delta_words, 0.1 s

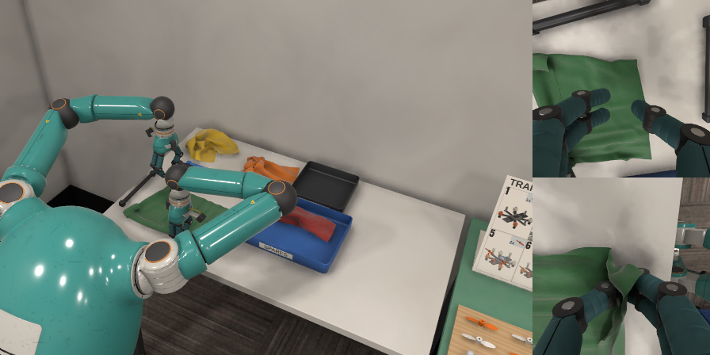R -199 1137 1080, 0 100 0, -42 0 -91, 0, tips 0 -3 146, 12 1 146, -12 4 147. L -267 1054 1297, 1 100 0, 65 0 76, 21, tips 0 19 144, 12 -19 146, -12 -19 146. Base. Camera 1163, 3 64 77, 100 -5 0

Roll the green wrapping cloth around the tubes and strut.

R right 0 tipaway 0 open 1t500526483i500480489m500478488 L right 19 down 3 near 6 cw 8 open 6t500503502i500497501m500497501 B500500500
